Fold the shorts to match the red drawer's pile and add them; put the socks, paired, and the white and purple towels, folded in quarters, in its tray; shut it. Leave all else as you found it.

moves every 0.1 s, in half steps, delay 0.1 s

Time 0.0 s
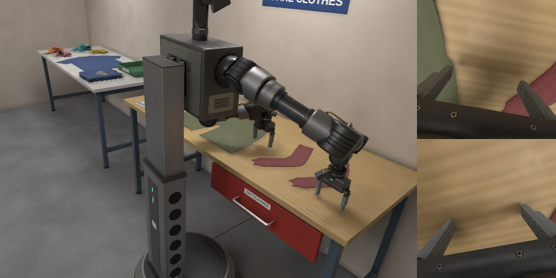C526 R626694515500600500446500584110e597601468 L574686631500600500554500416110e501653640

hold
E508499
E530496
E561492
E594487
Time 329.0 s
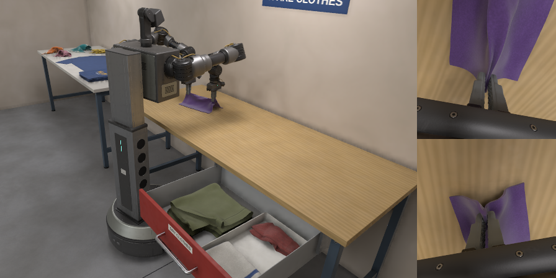C526 R510680775500600500439500421007e539588727 L465679808500600501439500420007e414583826

R508440511516500488500e502454483 L508440511516500488500e485450494
R512436516521500484500e501454482 L512436516521500484500e485450494
R516438521522500483500e495446484 L516440521522500483500e486452491
R519450526522500483500e490444487 L518452524522500483500
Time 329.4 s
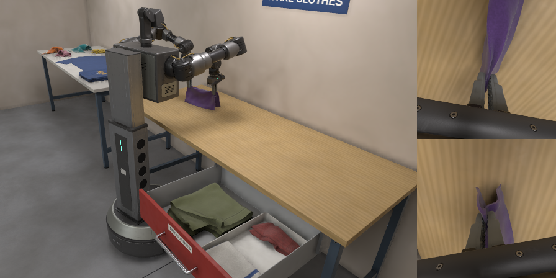C526 R512667778509599512440515422007e539578724 L467667811509599512440515421007e411573824

R518466527522500483500e490458490 L519464526522500483500
R519482526522500483500e495482496 L519480526522500483500
R519492526522500483500e500498500 L519492526522500483500
R522498526522500483500e500504503 L522498526522500483500
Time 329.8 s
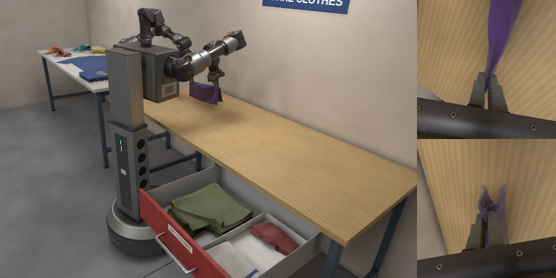C526 R516661783521594527443534425007e537570722 L471660816521594527443534425007e410567823

R522502529522500483500 L522502529522500483500
R523502530524500482500 L523502530524500482500
R520500530522500483500 L522500529522500483500
R513500518514500489500 L513502518
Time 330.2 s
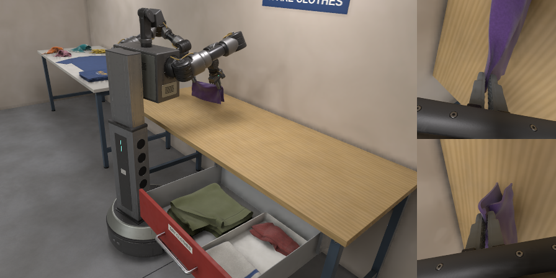C526 R521661789532585541448552432007e537572723 L476661822532585541448552432007e411568822

L505500506505500496500
R500500500
L499500498502500499500
hold
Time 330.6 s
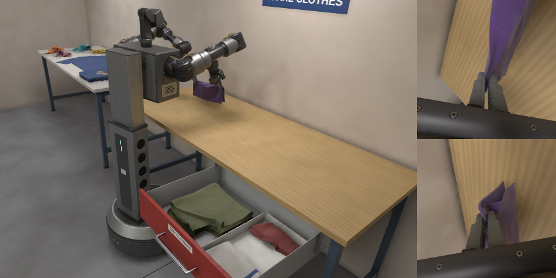C526 R522661790534583545450556434007e537573724 L477661823534583544450556434007e413569822

hold
hold
hold
hold
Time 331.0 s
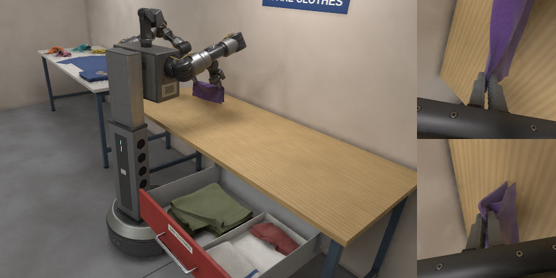C526 R522661791534583545450556434007e537573724 L477661823534583545450556434007e413569822

hold
hold
hold
hold
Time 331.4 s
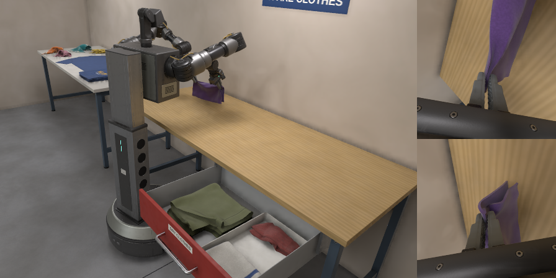C526 R522661791534583545450556434007e537573724 L477661823534583545450556434007e413569822

hold
hold
hold
hold
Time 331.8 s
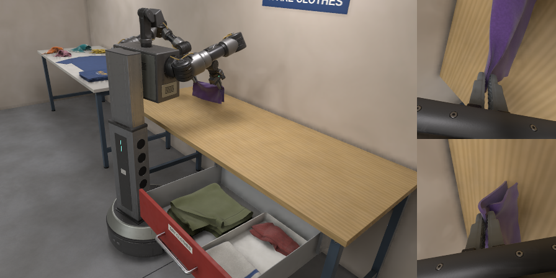C526 R522661791534583545450556434007e537573724 L477661823534583545450556434007e413569822

hold
hold
hold
hold
hold
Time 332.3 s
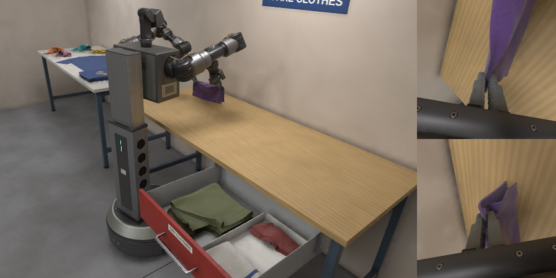C526 R522661791534583545450556434007e537573724 L477661823534583545450556434007e413569822

hold
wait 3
R499504498505494504500 L500504500498506494500
R499510498510490510500 L499508498493510488500
R499512498512488513500 L496512498491512484500
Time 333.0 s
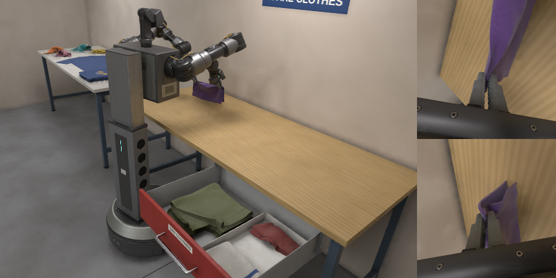C526 R522661790533583546450556434007e538574723 L477661823536583544450556435007e412570823

R499512498512488513500 L498512497491512484500
R498510497514488512500 L498512497492512486500
R498512497512488513500 L499512498492512486500
R498512497512488513500 L498510497491512484500
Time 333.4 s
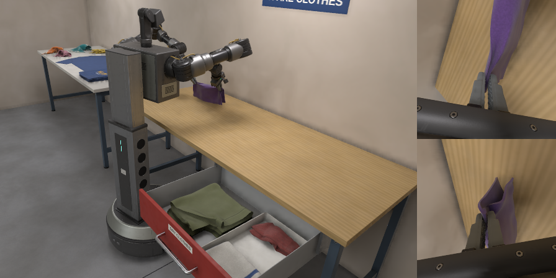C526 R522664790521581555450557435007e547580713 L477664823547581535450557435007e402575830

R499510498511488512500 L498510497492512486500
R499506498508492507500 L499506498496508491500
hold
L500500500500500497500
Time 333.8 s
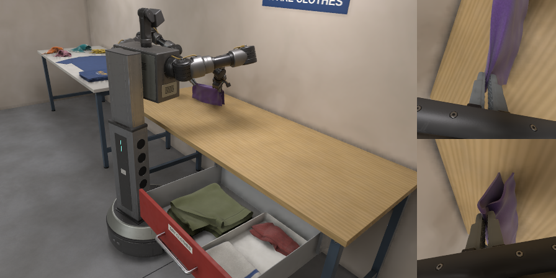C526 R522666790511578562451558435007e552587704 L477666822556578526450558436007e392581836

hold
hold
hold
hold
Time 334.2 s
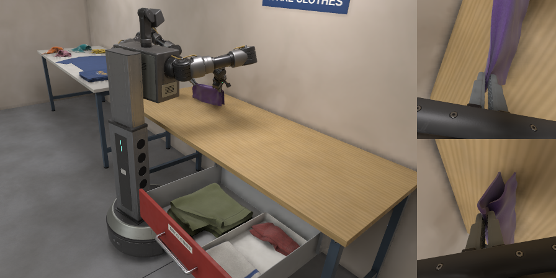C526 R521666790510578562451558435007e553587703 L477666822557578526451558436007e392582836

hold
R500498500
hold
hold
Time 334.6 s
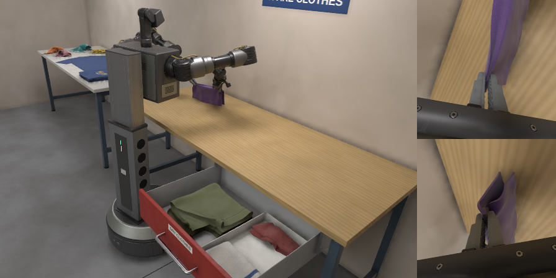C526 R522666790510578562451558435007e553587703 L477666822557578526451558435007e392582836

hold
hold
hold
R493510490505500496500 L494510492503500498500
R488524484508500494500e503518498 L488524484506500495500e508514501
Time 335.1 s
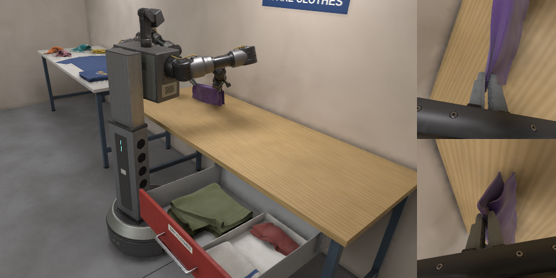C526 R521666790510578562451558435007e553587703 L477666822557577527451559436007e392582836

R484530479508500494500 L484530479510500493500
R486528481508500494500 L486528481510500493500
R484530479508500497500 L486528481506500495500
R484528479 L484528479
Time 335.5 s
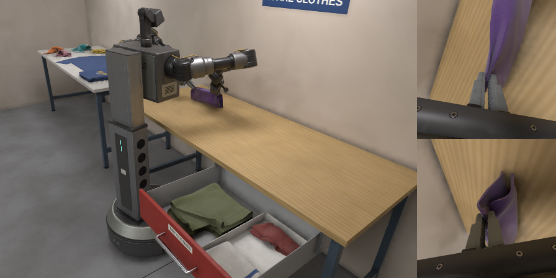C526 R518672786514574566453564439007e553592703 L474672818561573531453564439007e393586836

R484528479 L484528479
R484526479 L484528479
R484526479 L484526479
R483526478 L483526478
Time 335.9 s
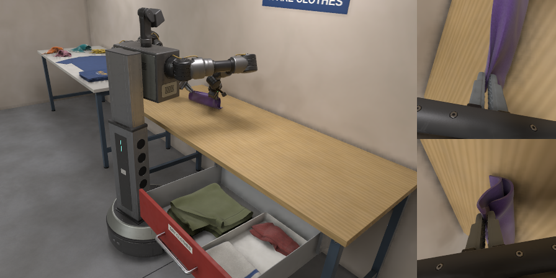C526 R515678781514573567453564439007e554598702 L470678814561573531453564439007e395591837

R483526478 L483526478
R482524476 L482526476
R481526474 L481526474
R478528471 L478526471e518520494
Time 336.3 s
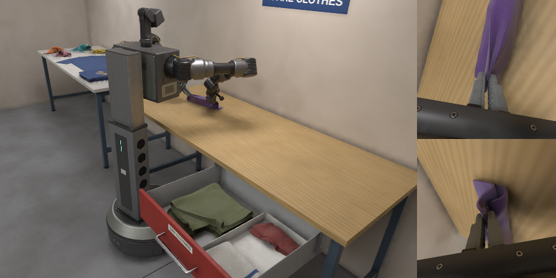C526 R511683777513573567453564439007e555603701 L467683809561573531453564439007e397596836

R477528470e498524504 L477528470e521520492
R477526470e498524504 L476528468e524522489
R478524471e499528498 L478524471e524520489
R479518476e500528493 L482518476e524514489
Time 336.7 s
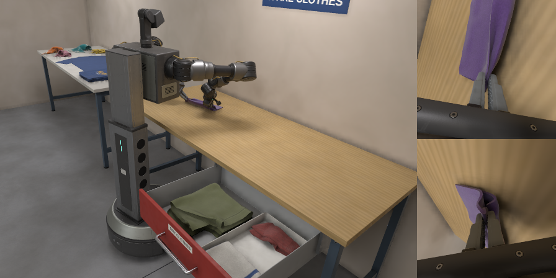C526 R507689770514573567453564439007e554609701 L462689803561573531453564439007e401601835

R484512479e500524493 L486514481e523510490
R487510482e499520496 L487510482e522508489
R490506487e499514496 L489506486e522502489
R492504489e499512498 L493504490
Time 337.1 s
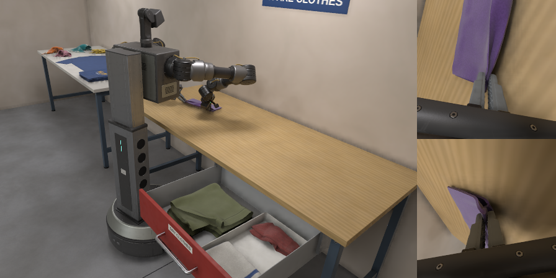C526 R504692766514573567453564439007e554613700 L459692799561573531453564439007e405604833

Re499508498 L496502495e512498493
Re499504498 Le500502500
Re499498498 Le491502504
R498500501e499502498 Le489506506
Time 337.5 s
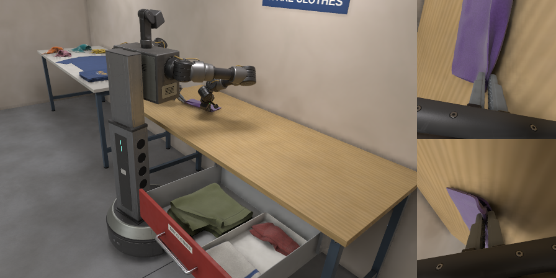C526 R503692765513573567453564439007e554615700 L458692798561573531453564439007e409603830

Re499502498
Re499502498
Re500502500
Re500500500 Le491502504
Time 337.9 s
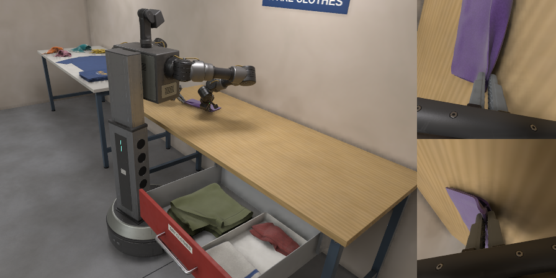C526 R503692765514573567453564439007e554615700 L458692798561573531453564439007e409603831

Re499502498 Le491504504
Re499500498 Le491502504
Re499502498 Le492502503
hold
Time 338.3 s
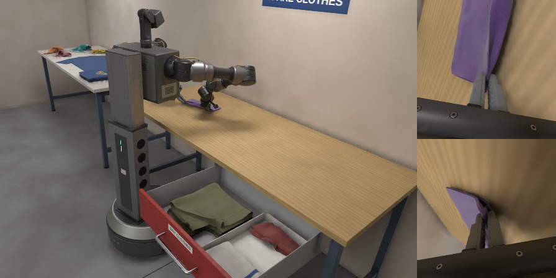C526 R503692765513573567453564439007e554615700 L458692798561573531453564439007e409603831

hold
R499498498499500498505 L499500498500500500504
R499496498499500498516 L499498498500500500515
R497496500500500500500 L499496498
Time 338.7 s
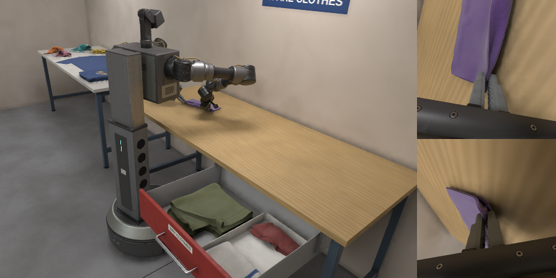C526 R503692765514573567454564439007e554614701 L458692797561573531453564439015e409603831

R498496497500500500519 L496496498500500500506
R498496494 L496494498
R498494494500500500505 L494494499500500500505
R500494493 L492494499
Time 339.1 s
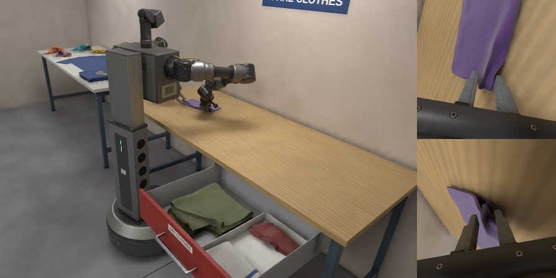C526 R502691764514573567454564439033e554612702 L457691797561573531453564439033e410602830

R502492489500500500503 L488492497500500500503
R510486480495500504500 L483486498497500502500
R515478474492500506503 L477478502492500506503
R517470472490500507500 L470472510489500508500
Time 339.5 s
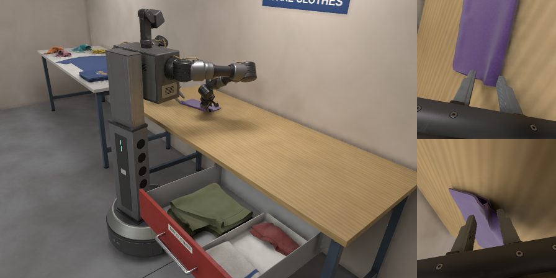C526 R504688760512575565452561437039e555606700 L454688797559575529452562437039e408598831

R513468478488500507503 L465468514489500508500
R506470488486490501500 L466466515490496510500
R500474500482480493500 L468468517490492510500
R493476508481476492500 L468470521490490510500
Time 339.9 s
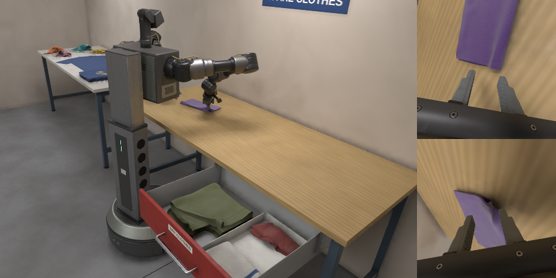C526 R505683757508580559454555430042e555597699 L447682800554580525450554433039e399591835

R489476516480476490505 L464470525490488510503
R484474519482474489500 L463470528493490510500
R482474523482474489503 L463470528493490510500
R484478525482474489500e464448545 L463470528491490512500
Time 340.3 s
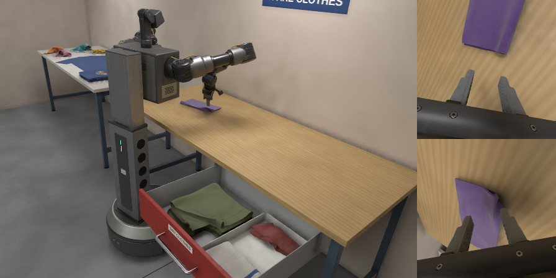C526 R503678761504587549472548417050e551584706 L440676805546585523452547426042e390581836

R482482526482474489503e462454546 L463470528490490510500
R482484529482474489500e463460543 L465472529490490510500
R480486530483476490500 L463474528493490510500
R483490528483476490500 L465476527493490510503
